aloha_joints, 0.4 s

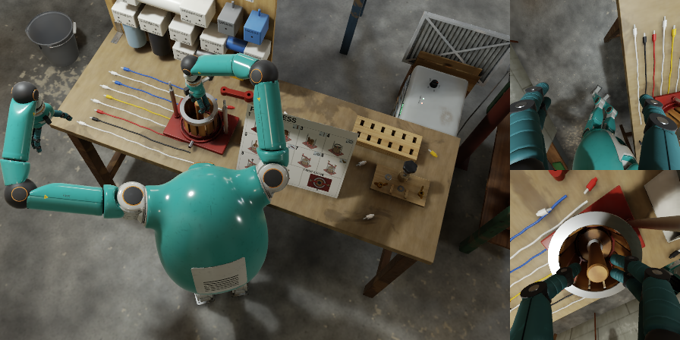R joints 144 39 -123 91 -42 65 28, 469 -42 174, -2 -2 -100, -89 -46 3, 42, tips 0 -29 145, 12 30 146, -12 30 146. L joints 110 108 -67 98 -68 114 -30, 361 469 315, 1 0 -100, 64 -77 1, 126, tips 0 75 145, 12 -74 147, -12 -74 147. Torso joints 456. Base. Camera -609 12 1771, 42 -12 -90, -22 -98 3
[1.923, 1.884, -1.163, 1.706, -1.188, 1.982, -0.516, 1.00, 0.000, 0.075, 0.145, 0.012, -0.074, 0.147, -0.012, -0.074, 0.147, 2.520, 0.677, -2.139, 1.589, -0.738, 1.132, 0.486, 0.33, 0.000, -0.029, 0.145, 0.012, 0.030, 0.146, -0.012, 0.030, 0.146, 0.456, 0.000, 0.000, 0.000]

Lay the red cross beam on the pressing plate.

[1.924, 1.883, -1.163, 1.707, -1.188, 1.982, -0.515, 1.00, 0.000, 0.075, 0.145, 0.012, -0.074, 0.147, -0.012, -0.074, 0.147, 2.560, 0.705, -2.152, 1.569, -0.698, 1.176, 0.465, 0.40, 0.000, -0.038, 0.145, 0.012, 0.037, 0.147, -0.012, 0.038, 0.147, 0.456, 0.000, 0.000, 0.000]
